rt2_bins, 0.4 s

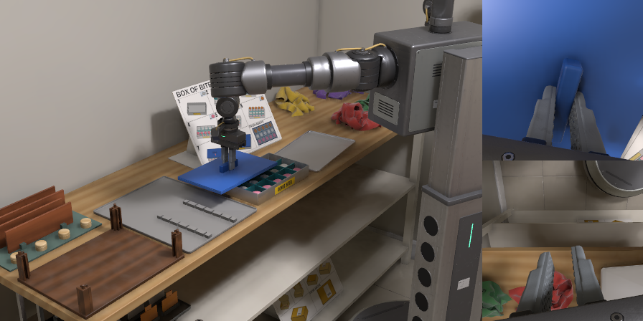R 381 -279 317, 1 0 -100, -62 78 0, 20. L 377 532 86, -2 1 -100, 91 42 -1, 15. Camera -1438 1388 991, 82 -41 -41, -45 -89 -1

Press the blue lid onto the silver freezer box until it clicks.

0 128 128 128 128 128 128 209 122 57 127 127 131 127 255
